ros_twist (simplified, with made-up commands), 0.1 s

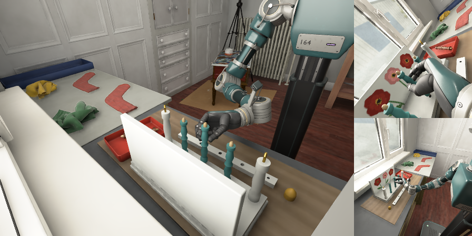R 606 -103 146, 97 20 -12, 20 -98 1, 13, tips 15 31 125, 24 60 126, 6 58 126, -10 43 56, -22 41 51. Base. Camera 952 134 484, -59 -59 -55, -68 73 -5

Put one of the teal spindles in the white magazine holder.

twist: {linear: {x: 0.003, y: 0.000, z: -0.018}, angular: {x: 0.08, y: -0.09, z: 0.00}}
gripper: {position: 0.000}
thumb: {thumb_x: 0.000, thumb_y: 0.000, thumb_z: 0.000}
index: {index_x: 0.000, index_y: 0.000, index_z: 0.000}
middle: {middle_x: 0.000, middle_y: 0.000, middle_z: 0.000}
ring: {ring_x: 0.000, ring_y: 0.000, ring_z: 0.000}
little: {little_x: 0.000, little_y: 0.000, little_z: 0.000}
cmd_vel: {linear: {x: 0.000, y: 0.000}, angular: {z: 0.00}}
